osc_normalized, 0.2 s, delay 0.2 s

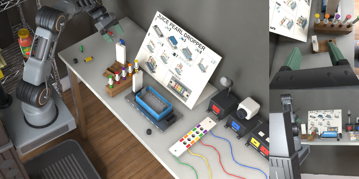R 545 136 191, 23 -67 -70, -94 -35 3, 72. Base. Camera -122 -1059 1471, 34 52 -78, 84 -55 0

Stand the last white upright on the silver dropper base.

[-0.003, 0.001, -0.003, 0.000, 0.000, 0.000, -0.52, 0.000, 0.000, 0.000]
